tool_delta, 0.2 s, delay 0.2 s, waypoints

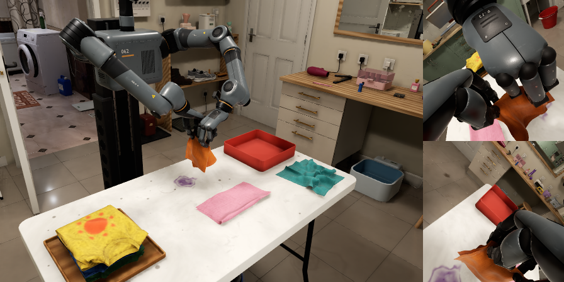R -54 539 1167, 7 100 -7, 73 0 69, 0, tips 17 45 121, 25 59 124, 6 56 124, -14 42 57. L 2 537 1109, -3 100 3, 72 0 70, 0, tips 18 -44 120, 25 -60 124, 6 -59 123, -14 -43 56. Base. Camera 735, 2 43 90, 100 -4 0

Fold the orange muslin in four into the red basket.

R520500480500500500501t501512495i499490496m500495497r500500500 L523501482500500500501t501490496i499508497m500507497r500500500 B499500499
